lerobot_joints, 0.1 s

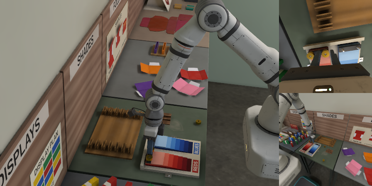R joints -9 45 116 0 20 -168, 523 70 51, 0 0 -100, -7 -100 0, 33. Torso joints 603. Base. Camera 413 1366 1067, 11 -85 -51, -99 -16 5
{"j1.pos": -8.5, "j2.pos": 44.7, "j3.pos": 115.7, "j4.pos": 0.2, "j5.pos": 19.5, "j6.pos": -167.5, "grip.pos": 30, "t1.pos": 602.7, "forward.pos": 0.0, "left.pos": 0.0, "turn_left.pos": 0.0}

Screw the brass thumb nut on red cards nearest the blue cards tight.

{"j1.pos": -8.6, "j2.pos": 44.7, "j3.pos": 115.9, "j4.pos": 0.2, "j5.pos": 19.4, "j6.pos": -167.4, "grip.pos": 0, "t1.pos": 602.7, "forward.pos": 0.1, "left.pos": 0.0, "turn_left.pos": 0.0}
